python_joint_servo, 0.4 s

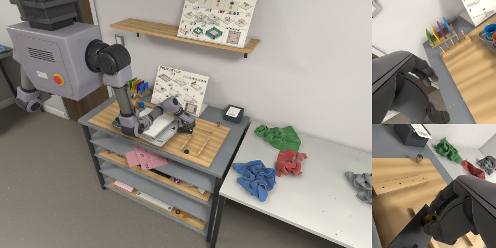R joints 0 3 83 -33 -68 73, 437 -384 89, 1 -1 -100, 44 -90 1, 11, tips 15 31 124, 21 59 125, 5 55 125, -12 43 56, -28 40 51. L joints -13 22 131 15 -84 14, 380 329 251, -9 0 -100, -100 0 9, 57, tips 15 -11 124, 24 -82 125, 5 -83 126, -11 -40 66, -27 -38 60. Torso joints 737. Base. Camera -645 -808 1019, 73 30 -61, 39 -92 2
right.servo_j([-0.003, 0.053, 1.448, -0.571, -1.189, 1.269])
right.gripper.move(0.011)
right.move_thumb(0.015, 0.031, 0.124)
right.move_index(0.021, 0.059, 0.125)
right.move_middle(0.005, 0.055, 0.125)
right.move_ring(-0.012, 0.043, 0.056)
right.move_little(-0.028, 0.040, 0.051)
left.servo_j([-0.231, 0.380, 2.289, 0.267, -1.470, 0.245])
left.gripper.move(0.057)
left.move_thumb(0.015, -0.011, 0.124)
left.move_index(0.024, -0.082, 0.125)
left.move_middle(0.005, -0.083, 0.126)
left.move_ring(-0.011, -0.040, 0.066)
left.move_little(-0.027, -0.038, 0.060)
torso.move(0.737)
base.move(0.000, 0.000, 0.000)

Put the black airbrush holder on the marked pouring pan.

right.servo_j([-0.081, 0.028, 1.546, -0.511, -1.064, 1.020])
right.gripper.move(0.000)
right.move_thumb(0.019, 0.063, 0.110)
right.move_index(0.020, 0.042, 0.118)
right.move_middle(0.005, 0.039, 0.115)
right.move_ring(-0.012, 0.042, 0.056)
right.move_little(-0.027, 0.040, 0.051)
left.servo_j([-0.230, 0.378, 2.288, 0.267, -1.470, 0.244])
left.move_thumb(0.015, -0.010, 0.124)
